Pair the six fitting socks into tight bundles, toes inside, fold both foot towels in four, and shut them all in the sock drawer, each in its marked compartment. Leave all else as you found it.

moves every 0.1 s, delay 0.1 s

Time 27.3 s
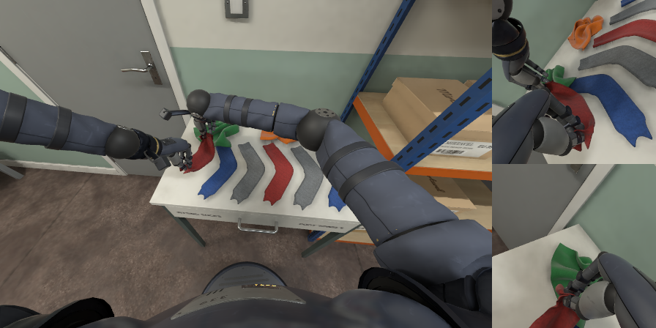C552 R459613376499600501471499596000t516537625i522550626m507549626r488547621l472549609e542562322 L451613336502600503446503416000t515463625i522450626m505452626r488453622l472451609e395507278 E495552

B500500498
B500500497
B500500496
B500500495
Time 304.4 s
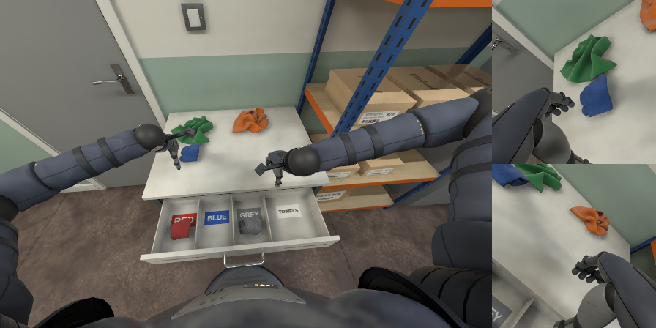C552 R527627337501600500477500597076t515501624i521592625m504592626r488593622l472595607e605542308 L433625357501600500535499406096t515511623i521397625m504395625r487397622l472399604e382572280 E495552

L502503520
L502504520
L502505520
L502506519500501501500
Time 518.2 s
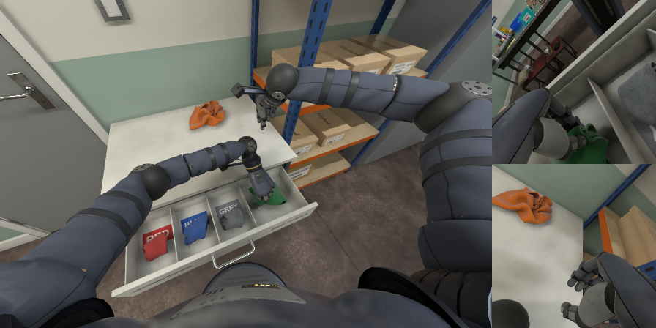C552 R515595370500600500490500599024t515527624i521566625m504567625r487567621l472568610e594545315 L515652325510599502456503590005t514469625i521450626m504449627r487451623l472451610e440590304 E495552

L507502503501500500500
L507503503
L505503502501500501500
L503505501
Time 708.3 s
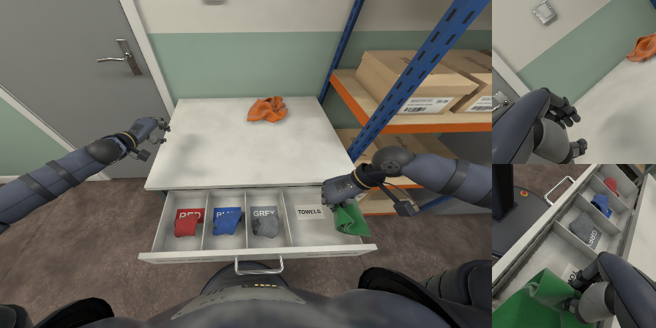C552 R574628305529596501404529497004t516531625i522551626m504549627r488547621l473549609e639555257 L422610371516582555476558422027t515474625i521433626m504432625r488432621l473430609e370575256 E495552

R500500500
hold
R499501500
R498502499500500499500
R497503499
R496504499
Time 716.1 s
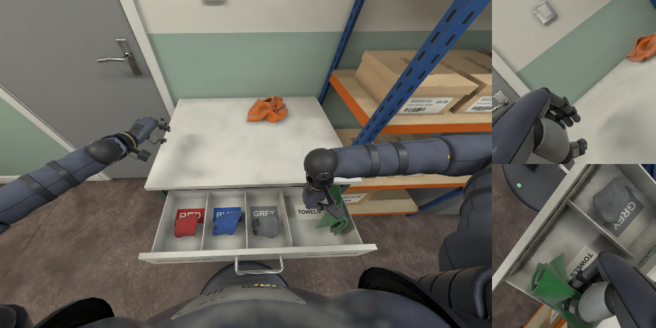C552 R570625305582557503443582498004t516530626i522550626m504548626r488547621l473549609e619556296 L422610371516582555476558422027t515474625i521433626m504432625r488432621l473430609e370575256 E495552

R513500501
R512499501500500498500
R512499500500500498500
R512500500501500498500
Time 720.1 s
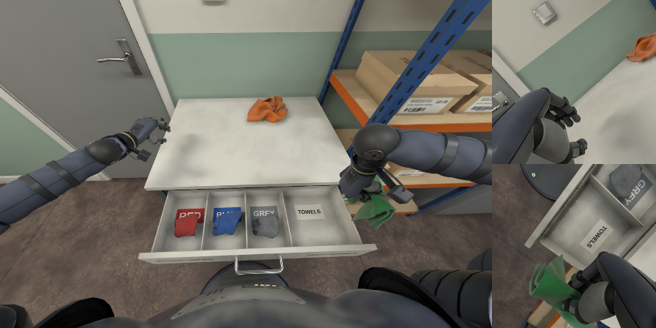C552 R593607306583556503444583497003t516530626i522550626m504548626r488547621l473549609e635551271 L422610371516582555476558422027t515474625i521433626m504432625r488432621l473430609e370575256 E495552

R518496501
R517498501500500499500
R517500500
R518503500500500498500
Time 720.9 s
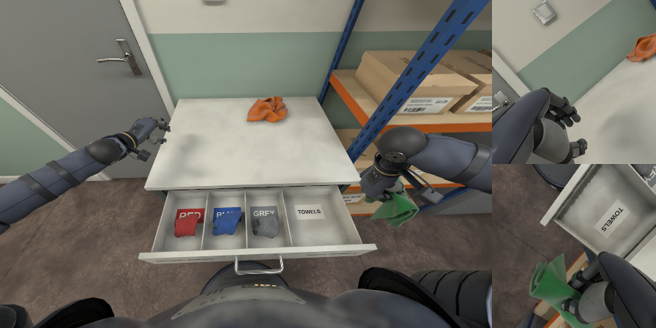C552 R610610307586551503449586498003t516530626i522550626m504547625r488547621l473549609e638553258 L422610371516582555476558422027t515474625i521433626m504432625r488432621l473430609e370575256 E495552

R507512500500500497500
R501515500500500496500
R496518500500500496500
R492518500501500496500
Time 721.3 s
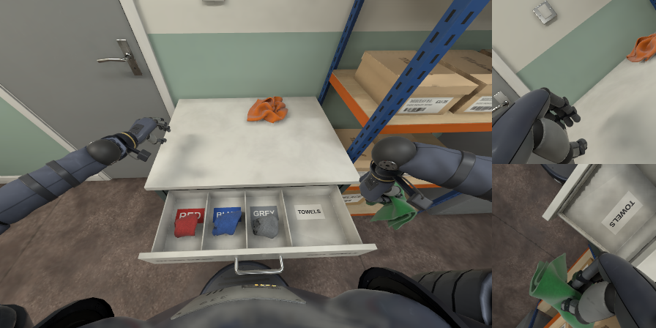C552 R610616307588547503453588498003t516530626i522550625m504547625r488547621l473549609e638554261 L422610371516582555476558422027t515474625i521433626m504432625r488432621l473430609e370575256 E495552

R491517499501500496500
R490512499e495499518
R489507499500500498500
R487504500
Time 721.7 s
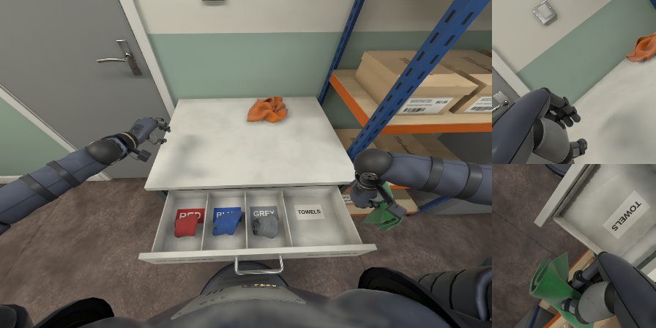C552 R606622307590543503457590499003t516530626i522550625m504547625r488547621l473549609e635554269 L422610371516582555476558422027t515474625i521433626m504432625r488432621l473430609e370575256 E495552

R485504499
R484502500500500499500
R483502499
R482502499
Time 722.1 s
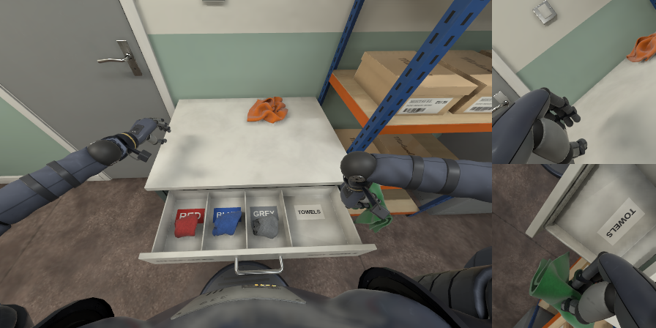C552 R599623306591542503458591498003t516530626i522550625m504547625r488547621l473549609e632555276 L422610371516582555476558422027t515474625i521433626m504432625r488432621l473430609e370575256 E495552

R482502499500500499500
R482501499
R482501499e488501520
R483502500500500499500e488500520
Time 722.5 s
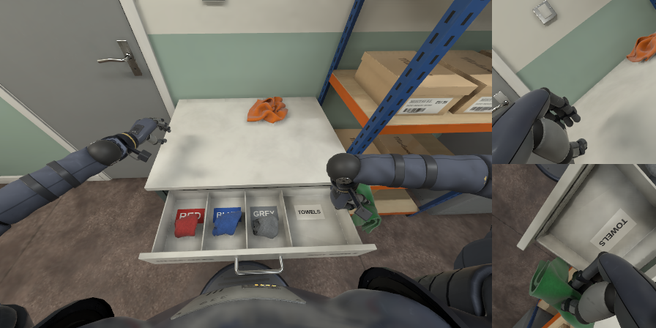C552 R591624306591541503459591498003t516530626i522550625m504547625r488547621l473549609e627556285 L422610371516582555476558422027t515474625i521433626m504432625r488432621l473430609e370575256 E495552

R484503500e488500519
R485503499e489502516
R486503499
R487503500
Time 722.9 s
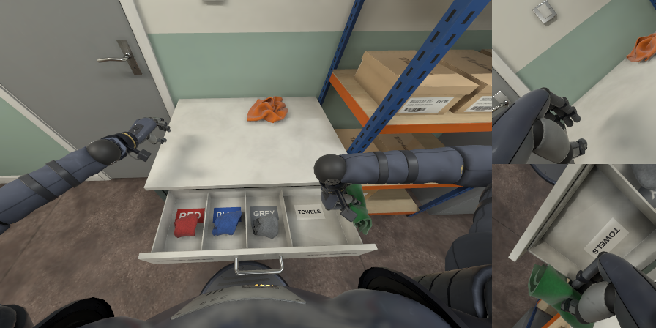C552 R584625306591541504459591498003t516530626i522550625m504547625r488547621l473549609e622556292 L422610371516582555476558422027t515474625i521433626m504432625r488432621l473430609e370575256 E495552

R487503500
R487503499
R488504499
R489504500
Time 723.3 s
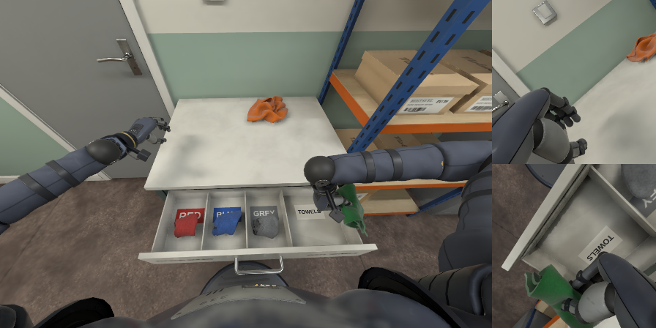C552 R579626305591541503459591498003t516530626i522550625m504547625r488547621l473549609e618558297 L422610371516582555476558422027t515474625i521433626m504432625r488432621l473430609e370575256 E495552

R489503500
R489503499
R490503499
R494502500
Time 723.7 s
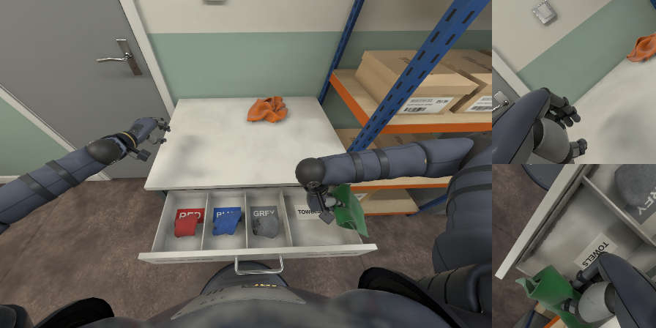C552 R574628305591541503460591498003t516530626i522550625m504547625r488547621l473549609e614560301 L422610371516582555476558422027t515474625i521433626m504432625r488432621l473430609e370575256 E495552

R498501500
hold
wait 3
R499500500
R497502500
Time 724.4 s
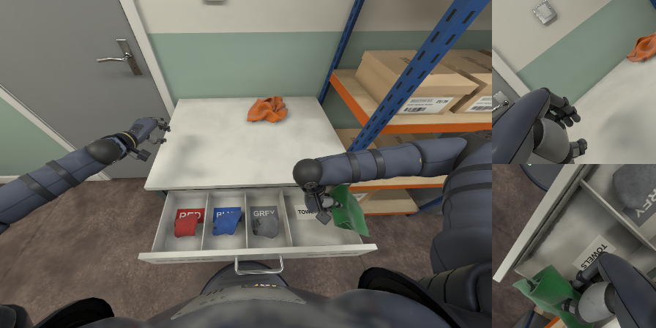C552 R573628305591541503459591498003t516530626i522550625m504547625r488547621l473549609e613560302 L422610371516582555476558422027t515474625i521433626m504432625r488432621l473430609e370575256 E495552

R496504500
R496504500500500501500
R496503500
R496503500
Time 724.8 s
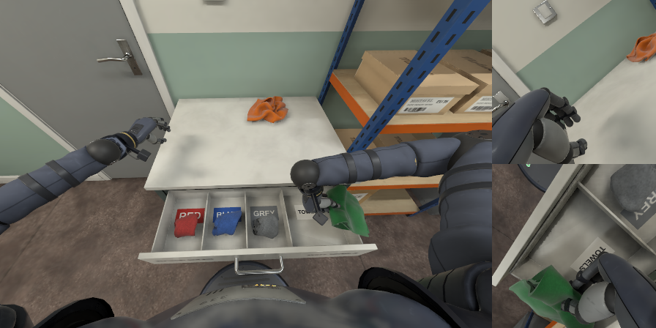C552 R572629305591542503459591498003t516530626i522550625m504547625r488547621l473549609e612561303 L422610371516582555476558422027t515474625i521433626m504432625r488432621l473430609e370575256 E495552

R496504499
R496504500500500501500
R496503500
R496503500
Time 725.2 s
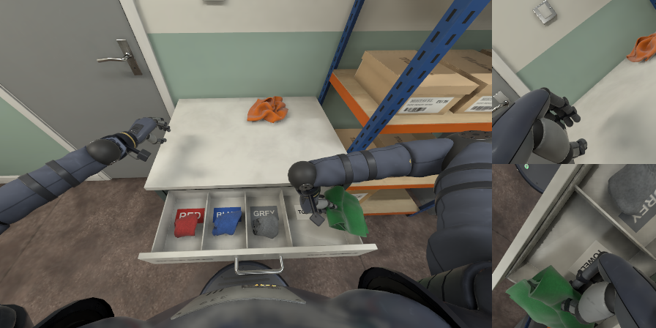C552 R570631305590542503458591498003t516530626i522550625m504547625r488547621l473549609e610563304 L422610371516582555476558422027t515474625i521433626m504432625r488432621l473430609e370575256 E495552

R495504500
R495504500500500501500
R496503499
R496503499
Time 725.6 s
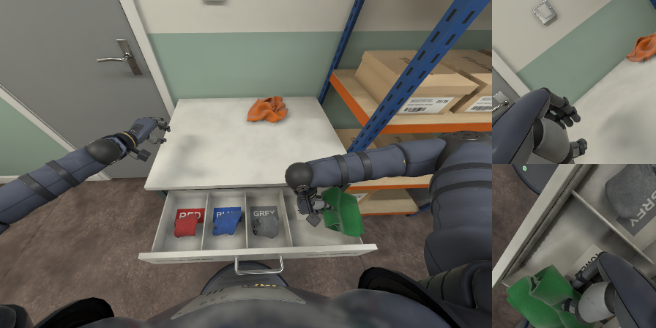C552 R568633305590543503457590498003t516530626i522550625m504547625r488547621l473549609e609564305 L422610371516582555476558422027t515474625i521433626m504432625r488432621l473430609e370575256 E495552

R496503500500500501500
R496503500
R496503500500500501500
R495503499500500501500
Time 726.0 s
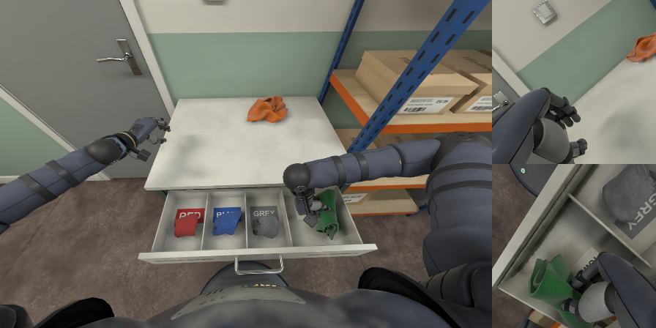C552 R566634305589545503455589498003t516530626i522550625m504547625r488547621l473549609e608565306 L422610371516582555476558422027t515474625i521433626m504432625r488432621l473430609e370575256 E495552

R496503499500500501500
R496503500500500501500
R496503500500500501500
R495503500500500501500
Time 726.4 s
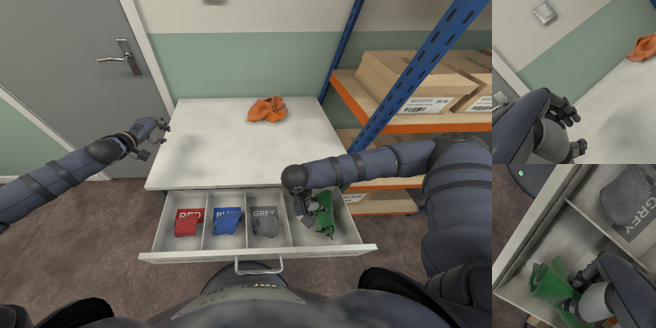C552 R564636305589546503454589498003t516530626i522550625m504547625r488547621l473549609e607566306 L422610371516582555476558422027t515474625i521433626m504432625r488432621l473430609e370575256 E495552

R495503500500500502500
R496503500
R496503499500500501500
R495503499500500501500
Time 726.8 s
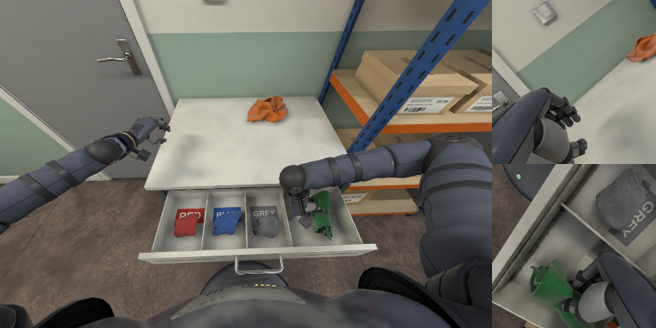C552 R562637305588548503452588498003t516530626i522550626m504547625r488547621l473549609e605567307 L422610371516582555476558422027t515474625i521433626m504432625r488432621l473430609e370575256 E495552

R495503500500500501500
R496503500500500502500
R497502500
hold
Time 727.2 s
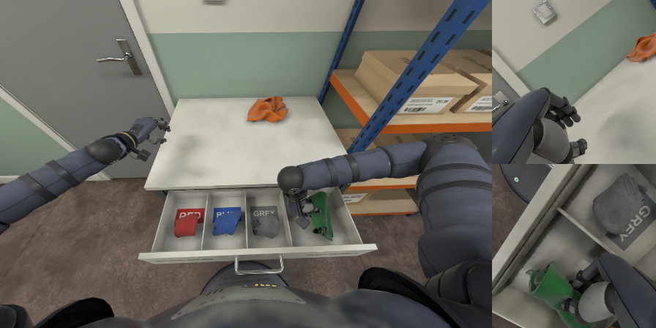C552 R560639305586550503450587498003t516530626i522550626m504547625r488547621l473549609e605568307 L422610371516582555476558422027t515474625i521433626m504432625r488432621l473430609e370575256 E495552

R499500500
hold
hold
hold
R502494500
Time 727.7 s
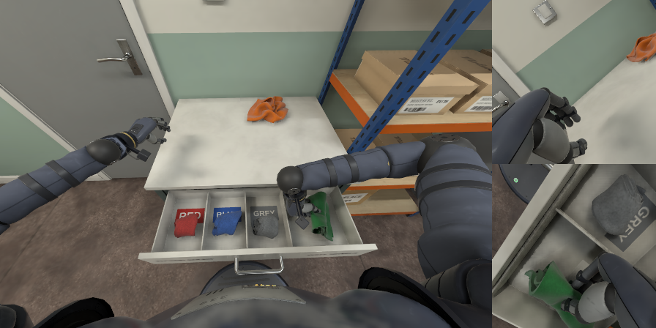C552 R560639305586550503450587498003t516530626i522550626m504547625r488547621l473549609e605568307 L422610371516582555476558422027t515474625i521433626m504432625r488432621l473430609e370575256 E495552

R503487500
R504484499501500501500
R505485500e508489496
R506485500500500501500e508487496
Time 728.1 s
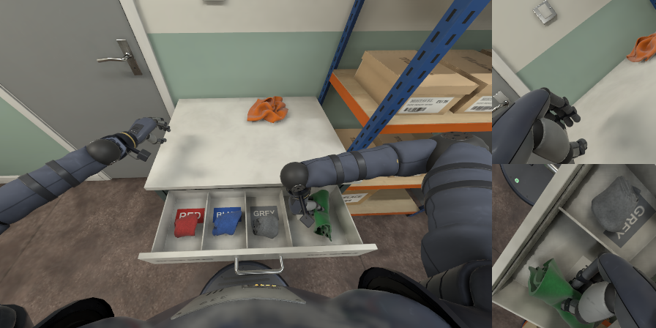C552 R561633305586551504449586499003t516530626i522550626m504547625r488547621l473549609e608564306 L422610371516582555476558422027t515474625i521433626m504432625r488432621l473430609e370575256 E495552

R506485500
R506485500
R507485500
R509485500500500501500
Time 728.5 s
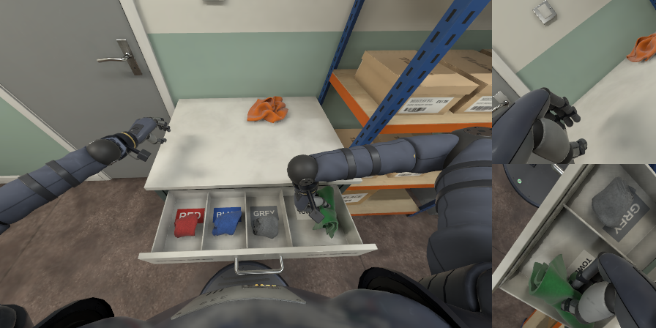C552 R564626305585552504448586498003t516530626i522550626m504547626r488547621l473549609e611560304 L422610371516582555476558422027t515474625i521433626m504432625r488432621l473430609e370575256 E495552

R510486500
R510487500
R511486500500500501500
R513486500
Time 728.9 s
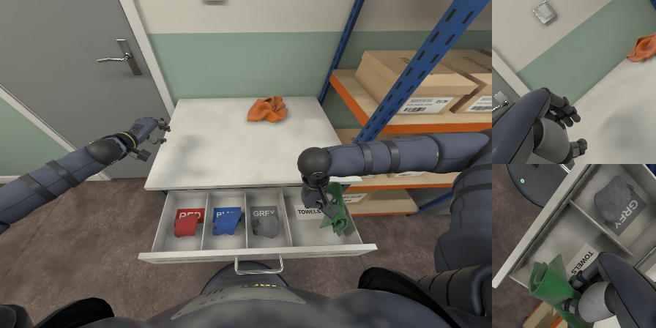C552 R569620305584553504447585498003t516530626i522550626m504548626r488547621l473549609e617556298 L422610371516582555476558422027t515474625i521433626m504432625r488432621l473430609e370575256 E495552

R515487500
R517488501500500500500
R518488501
R518488501500501501500
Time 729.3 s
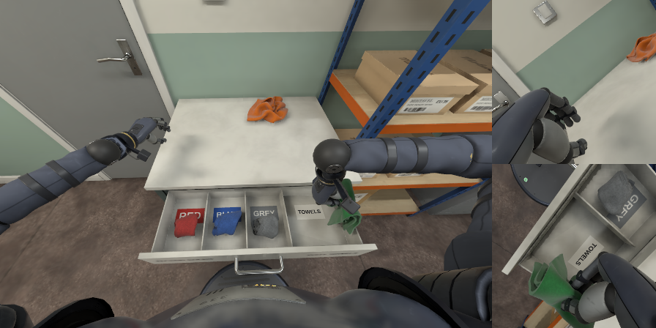C552 R576615305584554504446584498003t516530626i522550626m504548626r488547621l473549609e624553291 L422610371516582555476558422027t515474625i521433626m504432625r488432621l473430609e370575256 E495552

R519489500
R520490500500500501500
R520490500
R520491501
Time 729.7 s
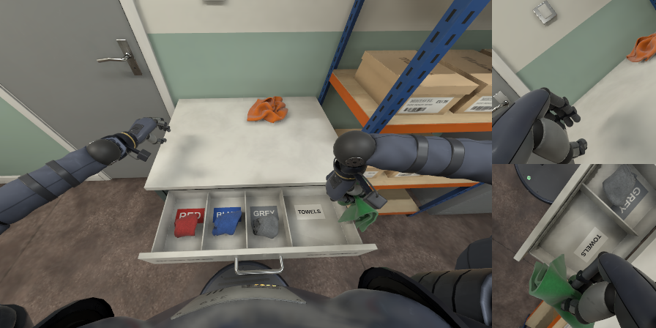C552 R585610305583556503444583498003t516530626i522550626m504548626r488547621l473549609e630552280 L422610371516582555476558422027t515474625i521433626m504432625r488432621l473430609e370575256 E495552

R520492501
R521492501
R522493500
R522494500
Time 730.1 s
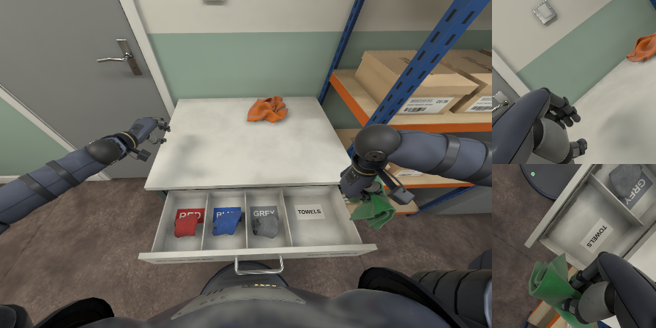C552 R594607306583556503444583498003t516530626i522550626m504548626r488547621l473549609e635552270 L422610371516582555476558422027t515474625i521433626m504432625r488432621l473430609e370575256 E495552

R521496501
R522500501500500498500
R523504501500500497500
R523509501500500497500
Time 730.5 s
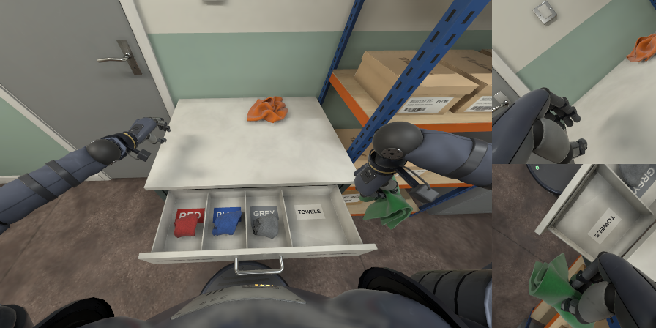C552 R605607306584553503447584498003t516530626i522550626m504548626r488547621l473549609e638552261 L422610371516582555476558422027t515474625i521433626m504432625r488432621l473430609e370575256 E495552

R521512500500500496500
R515514500500500496500
R507515501501500496500
R499519500501500496500
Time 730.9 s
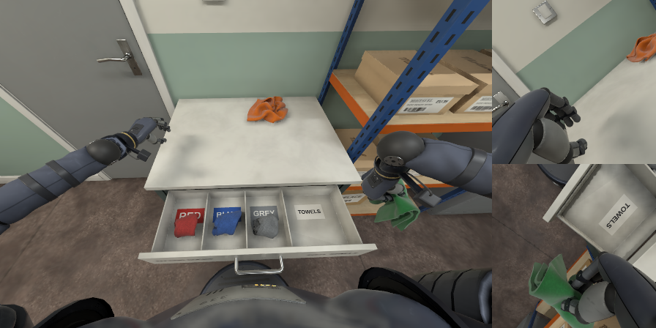C552 R611612307587549503451587498003t516530626i522550626m504547626r488547621l473549609e638553258 L422610371516582555476558422027t515474625i521433626m504432625r488432621l473430609e370575256 E495552

R493521500500500496500
R490519500500499496500
R488515500501500496500e494502522
R486511499e493500521
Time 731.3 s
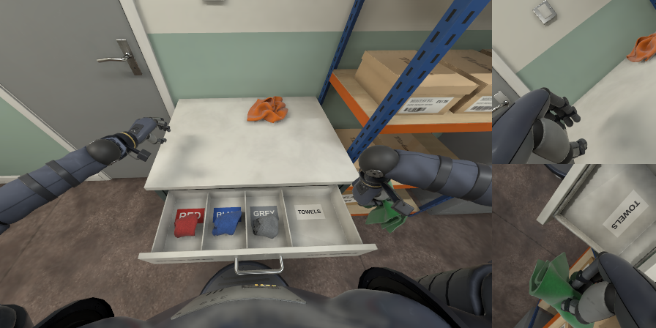C552 R607621306590544503456590499003t516530626i522550625m504547625r488547621l473549609e636555267 L422610371516582555476558422027t515474625i521433626m504432625r488432621l473430609e370575256 E495552

R484506499500500499500
R481504499500499499500
R479503499500500499500
R479503499500500499500
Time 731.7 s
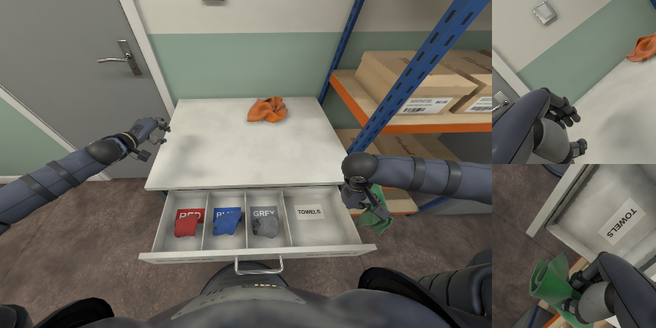C552 R599623306591542504458591499003t516530626i522550625m504547625r488547621l473549609e632556276 L422610371516582555476558422027t515474625i521433626m504432625r488432621l473430609e370575256 E495552

R479503499500500499500
R480503499500500499500
R481504499500500499500
R483506500
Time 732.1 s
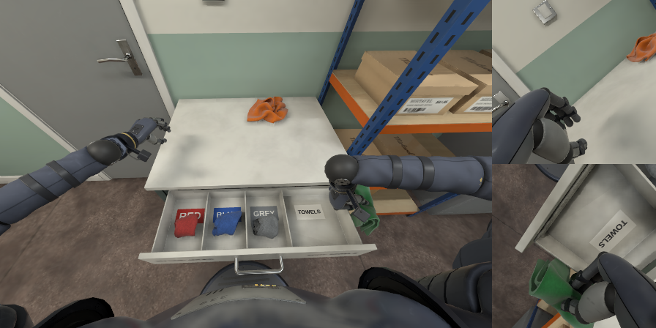C552 R590625306591541504459591499003t516530626i522550625m504547625r488547621l473549609e627558285 L422610371516582555476558422027t515474625i521433626m504432625r488432621l473430609e370575256 E495552

R485507500
R486507499e489501516
R487507499500500501500e490502513
R487508500
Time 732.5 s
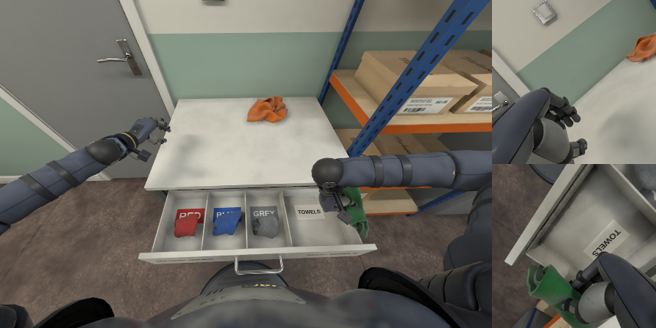C552 R583628306591541504459591499003t516530626i522550625m504547625r488547621l473549609e622560292 L422610371516582555476558422027t515474625i521433626m504432625r488432621l473430609e370575256 E495552

R488509499
R488509500
R489509500500500501500
R494505500
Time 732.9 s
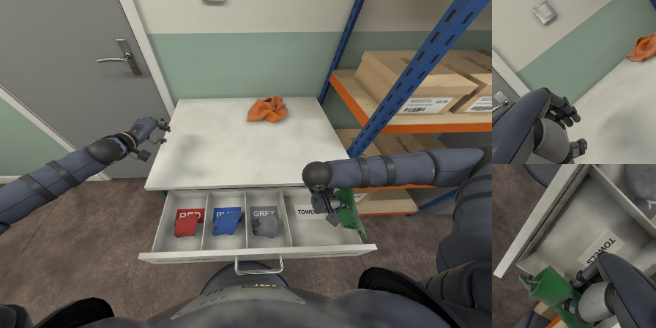C552 R579632305591542504458591499003t516530626i522550625m504547625r488547621l473549609e618563297 L422610371516582555476558422027t515474625i521433626m504432625r488432621l473430609e370575256 E495552

R498501500
hold
R500500499
hold
R500501500
R499503500
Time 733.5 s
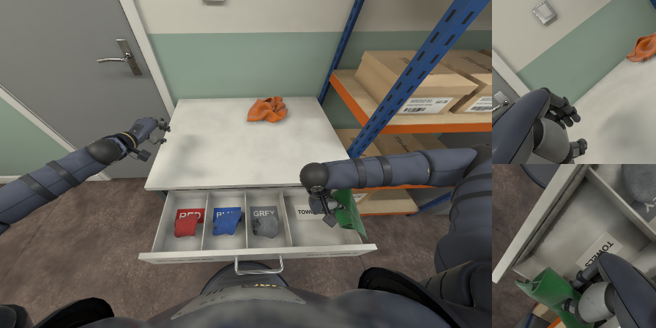C552 R578632305591542504458591499003t516530626i522550625m504547625r488547621l473549609e618563297 L422610371516582555476558422027t515474625i521433626m504432625r488432621l473430609e370575256 E495552

R497506500500500501500
R496507500
R496507500500500501500
R496508500500500501500
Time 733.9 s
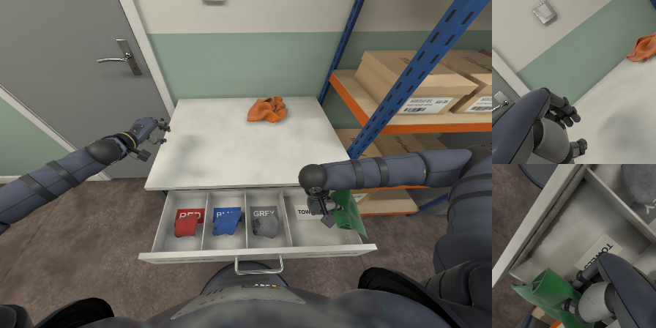C552 R577635305590543504457590498003t516530626i522550625m504547625r488547621l473549609e617565298 L422610371516582555476558422027t515474625i521433626m504432625r488432621l473430609e370575256 E495552

R495509499500500502500
R495509499
R495508500500500502500
R494508500
